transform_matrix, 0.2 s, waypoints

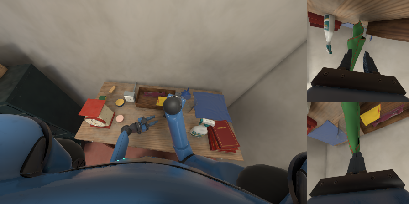R 488 -97 364, 69 -24 -68, 33 94 0, 2. L 426 36 149, 55 -82 -16, 83 56 0, 36. Base. Camera 101 9 879, 55 7 -83, 12 -99 0
right matrix: -0.642 0.329 0.693 0.488 0.222 0.944 -0.244 -0.097 -0.734 -0.003 -0.679 0.364; gripper: 0.002
left matrix: -0.089 0.831 0.548 0.426 0.133 0.556 -0.821 0.036 -0.987 0.000 -0.160 0.149; gripper: 0.036
base: 0.000 0.000 0.000

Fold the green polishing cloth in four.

right matrix: -0.623 0.378 0.685 0.489 0.256 0.926 -0.279 -0.095 -0.739 0.001 -0.673 0.364; gripper: 0.001
left matrix: -0.102 0.817 0.568 0.430 0.138 0.577 -0.805 0.029 -0.985 -0.004 -0.172 0.146
base: 0.000 0.000 0.001
